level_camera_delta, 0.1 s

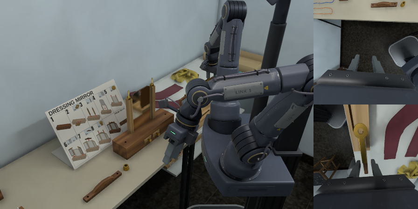R 324 785 1495, 11 98 14, -78 0 63, 32. L 45 607 655, -32 94 -13, 57 30 76, 38. Base. Camera 983, 0 54 84, 100 0 0

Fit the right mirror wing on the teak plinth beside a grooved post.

R499499500500500500468 L500500500
